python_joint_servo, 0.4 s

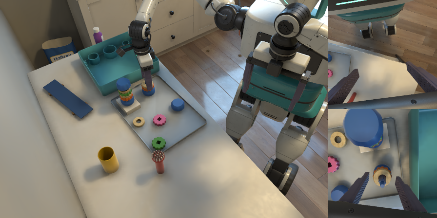R joints 31 115 -46 121 -78 69 -130, 280 -485 77, 0 0 -100, -61 -79 0, 70. L joints 117 16 -75 104 -58 103 -84, 305 16 294, 0 0 -100, 0 100 0, 128. Torso joints 287. Base. Camera 915 126 946, -49 -41 -77, -57 82 -7
right.servo_j([0.549, 2.003, -0.808, 2.113, -1.353, 1.207, -2.263])
right.gripper.move(0.070)
left.servo_j([2.048, 0.275, -1.316, 1.824, -1.016, 1.795, -1.467])
left.gripper.move(0.128)
torso.move(0.287)
base.move(0.000, 0.000, 0.000)

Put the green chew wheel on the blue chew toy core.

right.servo_j([0.553, 1.998, -0.583, 2.084, -1.248, 1.408, -2.244])
left.servo_j([2.047, 0.274, -1.317, 1.821, -1.017, 1.796, -1.469])
